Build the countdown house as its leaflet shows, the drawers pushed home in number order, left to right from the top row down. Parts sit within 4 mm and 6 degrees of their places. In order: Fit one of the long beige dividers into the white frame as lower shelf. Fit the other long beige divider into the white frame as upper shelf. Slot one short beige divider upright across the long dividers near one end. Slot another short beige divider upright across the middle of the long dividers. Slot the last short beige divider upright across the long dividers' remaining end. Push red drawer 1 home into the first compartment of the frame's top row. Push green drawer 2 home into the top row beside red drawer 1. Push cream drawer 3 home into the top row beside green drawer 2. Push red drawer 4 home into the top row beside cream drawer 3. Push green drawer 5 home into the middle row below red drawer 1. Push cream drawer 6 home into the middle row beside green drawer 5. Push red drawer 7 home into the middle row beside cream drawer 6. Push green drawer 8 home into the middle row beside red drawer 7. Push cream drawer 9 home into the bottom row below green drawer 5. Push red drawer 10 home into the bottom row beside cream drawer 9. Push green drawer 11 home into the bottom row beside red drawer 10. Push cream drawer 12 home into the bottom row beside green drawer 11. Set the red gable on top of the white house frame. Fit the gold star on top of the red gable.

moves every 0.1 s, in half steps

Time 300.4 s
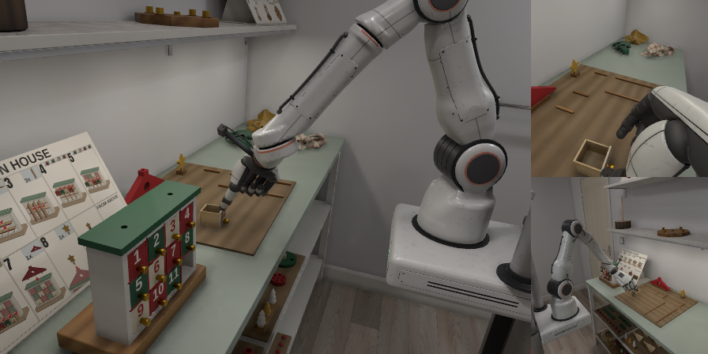C522 R485619498455588512525500597033t521529677i521604678m509562605r485557594l469556584e580488459

R500520500500502500500
R498532500
R496534500
R492528502
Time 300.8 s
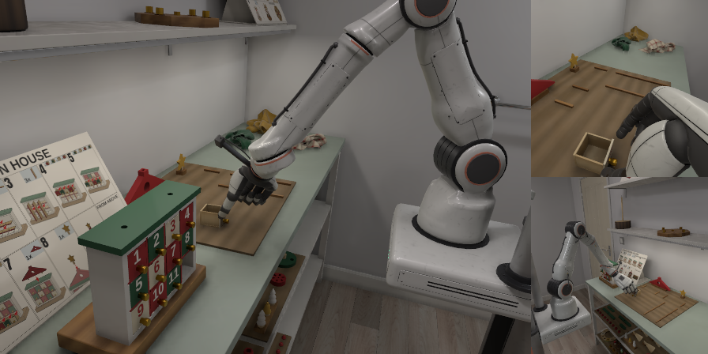C522 R484626498455588512525500597033t521529677i521604678m509562605r485557594l469556584e574491459

R488514504
R488504504
R492500504
hold
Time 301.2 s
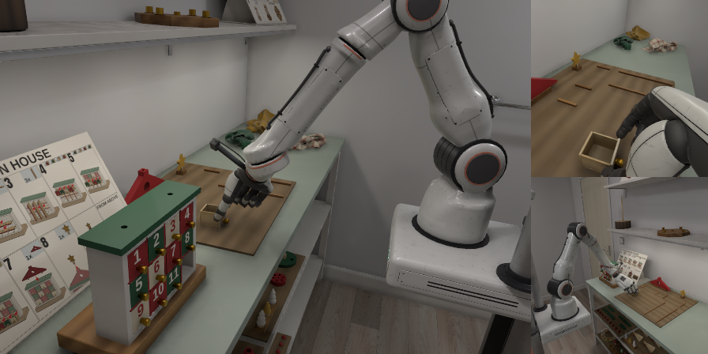C522 R481627499455588512525500597033t521529677i521604678m509562605r485557594l469556584e571493459

hold
hold
Rt500505500i500495500
hold
Rt500505500i500495500
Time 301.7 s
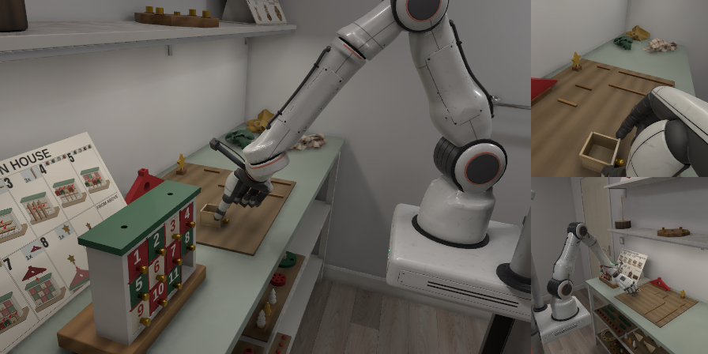C522 R481627499455588512525500597028t521532677i521601678m509562605r485557594l469556584e571493459

Rt500504500i500495500
Rt500502499i500497499
Rt501507498i501492498m500500498r500500497l501500498
Rt501513497i502487497m500499495r500500496l501501496
